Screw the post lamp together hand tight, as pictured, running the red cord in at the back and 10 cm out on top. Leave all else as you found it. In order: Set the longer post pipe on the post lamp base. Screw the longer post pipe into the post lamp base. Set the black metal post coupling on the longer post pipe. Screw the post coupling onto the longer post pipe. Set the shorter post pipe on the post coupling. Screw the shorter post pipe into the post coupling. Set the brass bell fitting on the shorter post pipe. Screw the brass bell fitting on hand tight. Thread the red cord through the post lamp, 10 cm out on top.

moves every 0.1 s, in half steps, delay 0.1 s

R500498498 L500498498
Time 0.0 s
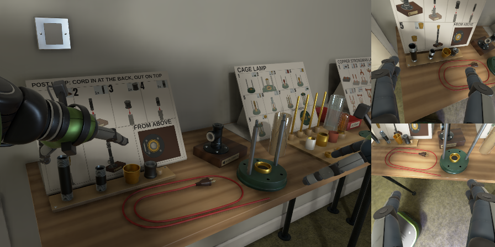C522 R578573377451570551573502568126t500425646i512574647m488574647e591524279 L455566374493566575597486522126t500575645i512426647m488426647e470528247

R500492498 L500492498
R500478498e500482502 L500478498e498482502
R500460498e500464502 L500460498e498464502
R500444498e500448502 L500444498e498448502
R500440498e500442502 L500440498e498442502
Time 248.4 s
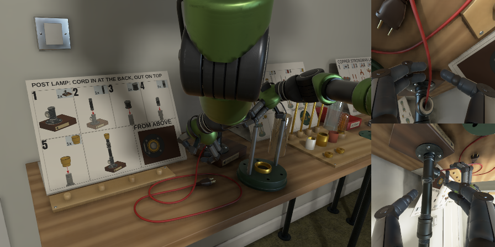C522 R544575458420559503505512401060t500461645i512538646m488538647e602523356 L516604442500591541409483537023t500521629i512481630m488481631e515515339

Lt500495500i500505500m500505500
Lt500495500i500505500m500505500
Lt500495500i500505500m500505500
Lt500495500i500505500m500505500
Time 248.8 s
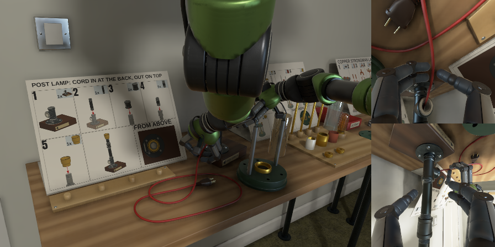C522 R544575458419559503505512401060t500461645i512538646m488538647e602523356 L517605442499592539406485531009t500514629i512487631m488487631e516514341

Lt500495500i500505500m500505500
Lt500495500i500505500m500505500
Lt500495500i500506500m500506500
Lt500500499i500506499m500506499
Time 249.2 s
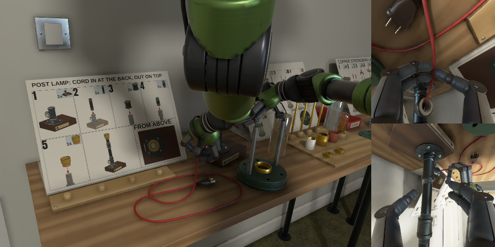C522 R544575458419559503505512401060t500461645i512538646m488538647e602523356 L517605442499592539406485531002t500510630i512491631m488491631e516514341

L500498498502502500500t500497498i500502498m500502498
L501498504506512499500t500494496i500504497m500504497
L502496508512526498500t500491495i500505496m500505496
L503494514516536497500t500491495i500506496m500506496
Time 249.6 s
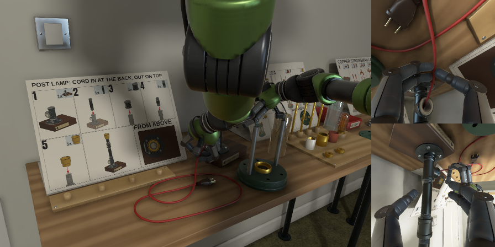C522 R544575458419559503505512401060t500461645i512538646m488538647e602523356 L517605442499592540406485532001t500511631i512492632m488492632e516514340

L504494518518540498500
L504492520520542498500m500506497
L507490521520540498500
L511488524516534497500
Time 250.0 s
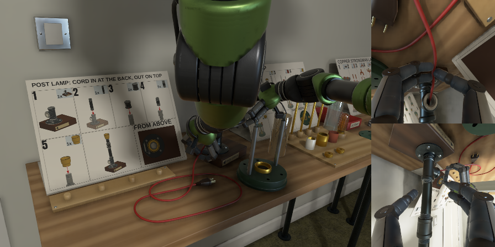C522 R544575458420559503505512401060t500461645i512538646m488538647e602523356 L518604445509588547414483549000t500509630i512492631m488493631e513516336

L516482527512528498500
L518480529510522498500
L518480529510518498500
L512484520
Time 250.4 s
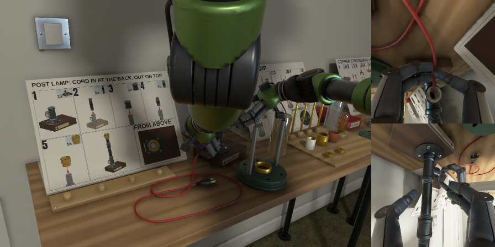C522 R544575458420559503505512401060t500461645i512538646m488538647e602523356 L520602449518584550423480561000t500509630i512492631m488493631e511516335

L506490511
hold
hold
hold
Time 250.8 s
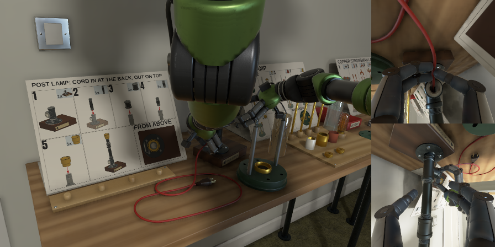C522 R544575458420559503505512401060t500461645i512538646m488538647e602523356 L522600452521583552426479564000t500509630i512492631m488493631e511516337

L499498496498498500500i500506497
L498500492496494501500t500497497i500502498m500501498
L495502485494486501500t500505499i500494499m500493499
L491506477490476502500t500511499i500489499m500488499
L488510470486470503500t500512500i500489500m500488500
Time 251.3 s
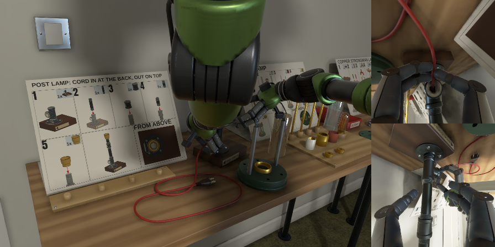C522 R544575458420559503505512401060t500461645i512538646m488538647e602523356 L521600452520584551425479562002t500510629i512491631m488491631e512516337

L489510468484466501500t500508500i500491500m500492500
L489510468484466501500i500496500m500497500
L488510470484464501500i500499500
L488512470484464503500
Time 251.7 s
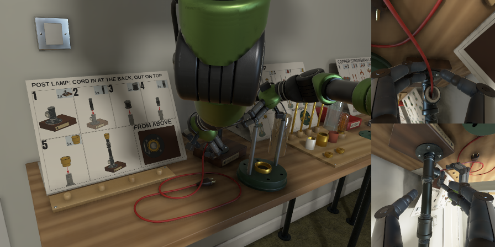C522 R544575458420559503505512401060t500461645i512538646m488538647e602523356 L519602447510587547415483550024t500521629i512479630m488480630e513516337

L488510470484466503500
L491508475488472502500
L492506479490480502500
L495502487494488501500
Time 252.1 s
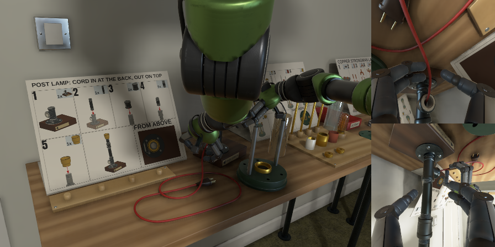C522 R544575458420559503505512401060t500461645i512538646m488538647e602523356 L517604443501591541408485535024t500522629i512479630m488480630e515514340

hold
L499498496
hold
hold
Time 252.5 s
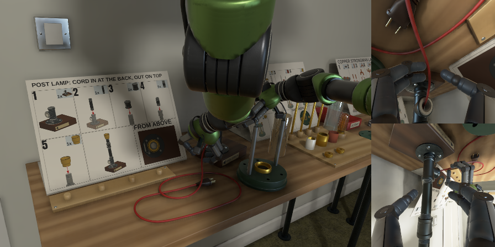C522 R544575458419559503505512401060t500461645i512538646m488538647e602523356 L517604441499592539406486531024t500522629i512479630m488480630e516514341

L503498497499492496500
L505498497500486492500
L507498496499480488500
L507500494499478488500
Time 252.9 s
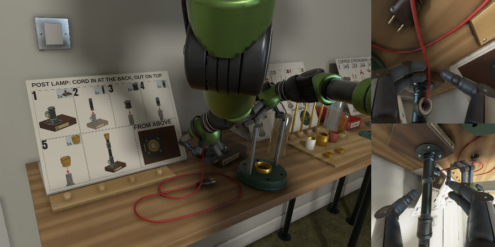C522 R544575458419559503505512401060t500461645i512538646m488538647e602523356 L517604441499592539404488527024t500522629i512480630m488480630e516513341

hold
L505498497499488494500
hold
L502498498
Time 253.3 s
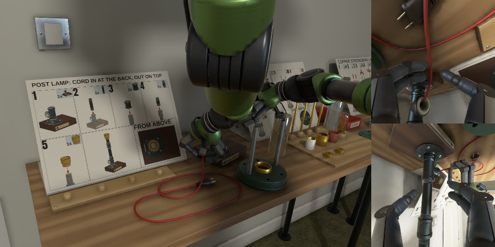C522 R544575458419559503505512401060t500461645i512538646m488538647e602523356 L518605441500592538402493518024t500522629i512480630m488480630e517513343

hold
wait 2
L502500498503496495500t500496500i500504500m500504500
L503500497504494491500t500495500i500505500m500505500
L503500497504494491500i500505500m500505500
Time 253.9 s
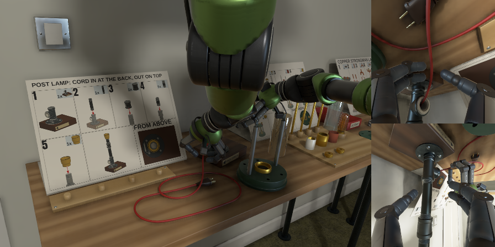C522 R544575458419559503505512401060t500461645i512538646m488538647e602523356 L519605441500592538402493517023t500521629i512480630m488481630e517512343

L502500498t500495500i500505500m500505500
Lt500495500i500505500m500505500
Lt500495500i500505500m500505500
Lt500495500i500505500m500505500
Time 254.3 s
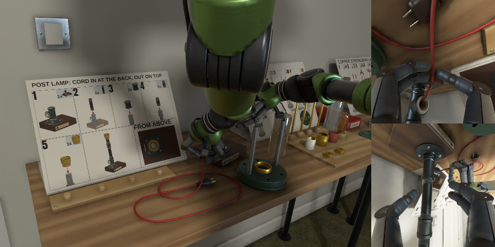C522 R544575458419559503505512401060t500461645i512538646m488538647e602523356 L519605441503592540401497514010t500515629i512486631m488487631e516513343

Lt500495500i500505500m500505500
Lt500495500i500505500m500505500
Lt500495500i500505500m500505500
Lt500499499i500506499m500506499
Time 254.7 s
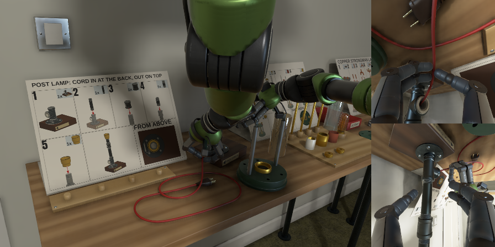C522 R544575458419559503505512401060t500461645i512538646m488538647e602523356 L519605441503592540401497514002t500510630i512491631m488491631e516513343

L500498498502502500500i500507499m500507499
L498496500505512503500t500496498i500503498m500503498
L497496505509524504500t500492496i500503497m500503497
L498496509511534506500t500490495i500504496m500504496
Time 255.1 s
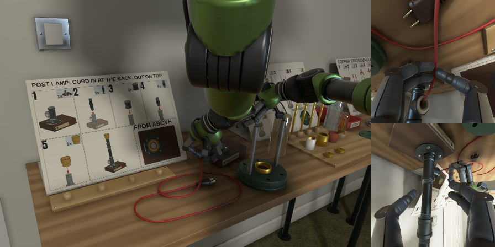C522 R544575458419559503505512401060t500461645i512538646m488538647e602523356 L519605441503591541401497516001t500512631i512493632m488494632e516513342

L499494513514540507500
L499494515516542507500
L499494513516542507500
L499492515516542507500
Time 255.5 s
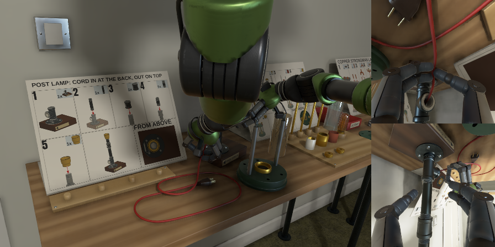C522 R544575458420559503505512401060t500461645i512538646m488538647e602523356 L519604443508589545406492534000t500509630i512492631m488493631e514515338

L502490518516540507500
L507486523513534505500
L512482528511526504500
L514480530509520502500
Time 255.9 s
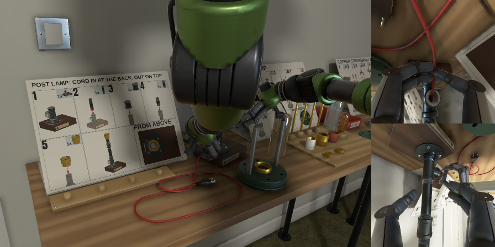C522 R544575458420559503505512401060t500461645i512538646m488538647e602523356 L519603447515586549416485552000t500509630i512492631m488493631e512516335

L514480530509518502500
L510484520
hold
hold
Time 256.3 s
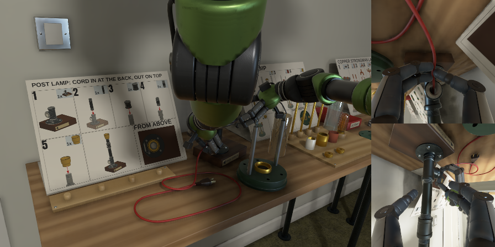C522 R544575458420559503505512401060t500461645i512538646m488538647e602523356 L522600451520584551422482560000t500509630i512492631m488493631e512516337

hold
hold
hold
L499500496498498500500t500495496i500504497m500504497
L499500494498494498500t500502498i500498499m500497499
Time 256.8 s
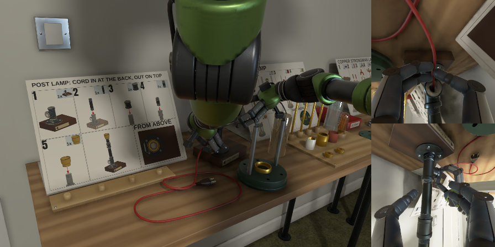C522 R544575458420559503505512401060t500461645i512538646m488538647e602523356 L522600452520583551423481561000t500509630i512492631m488493631e512516337

L497502486493484497500t500509499i500490499m500490499
L496506480491476496500t500512500i500488500m500488500
L495508475489470494500i500489500m500489500
L494510473489466494500i500495500m500494500
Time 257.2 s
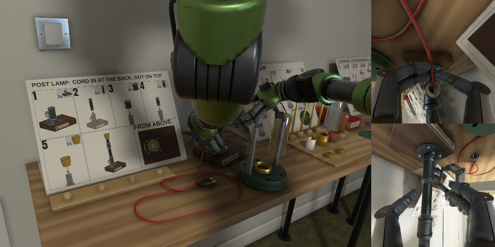C522 R544575458420559503505512401060t500461645i512538646m488538647e602523356 L522600451518585550419484556014t500516629i512485630m488485630e512516337

L494510473487464495500m500498500
L495510475487464495500
L495508475487466495500
L495508475487466495500
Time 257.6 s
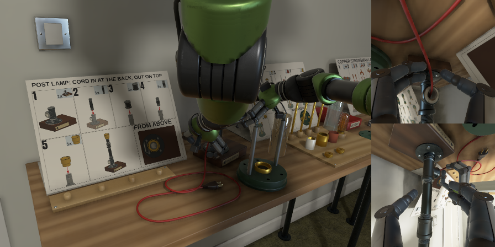C522 R544575458420559503505512401060t500461645i512538646m488538647e602523356 L521602447511587547409490541024t500521630i512480630m488480631e514515338

L494508473487466495500
L495508475489466494500
L495508478491470496500
L497504484493478495500
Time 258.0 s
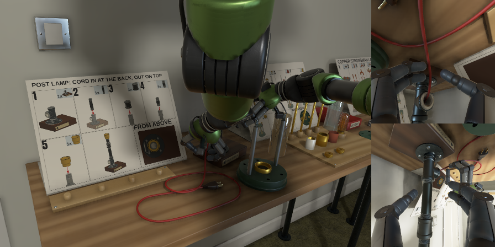C522 R544575458420559503505512401060t500461645i512538646m488538647e602523356 L520604443506590543403495524024t500521630i512480630m488480631e515514340

L498502488493486497500
hold
hold
hold
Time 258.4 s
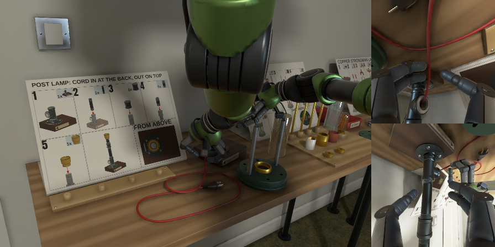C522 R544575458419559503505512401060t500461645i512538646m488538647e602523356 L519605441503591540401497514024t500521630i512480630m488480631e516513342

hold
L501500496509500492500
L503500495519502484500
L503500493526502476500
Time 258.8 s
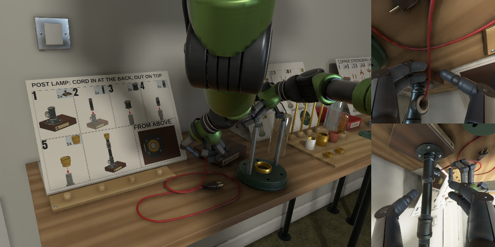C522 R544575458419559503505512401060t500461645i512538646m488538647e602523356 L519605441505591542401499514024t500521630i512480630m488480631e516513342

L502498491529502473500
L504496491531502471500
L505498493531502473500
L504506501526502476500
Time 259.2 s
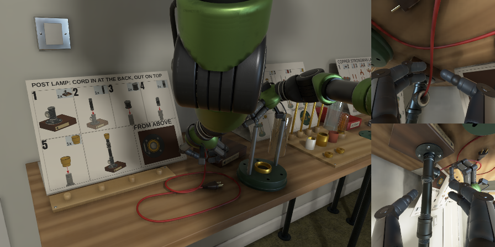C522 R544575458419559503505512401060t500461645i512538646m488538647e602523356 L520605441517582554402510516024t500522630i512480630m488480631e513517333

L506514509519502484500
L504516511512502489500
L504512509
L501506504503500495500
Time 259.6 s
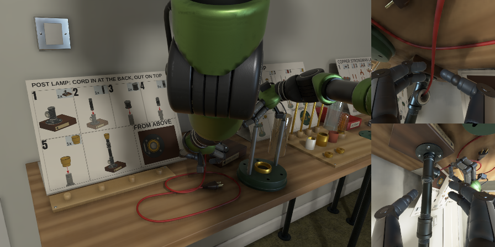C522 R544575458420559503505512401060t500461645i512538646m488538647e602523356 L521606442525574562403517518024t500522630i512480630m488480631e511518331

L500502500502500498500
hold
hold
hold
L499498496493500504500t500495500i500505500m500505500
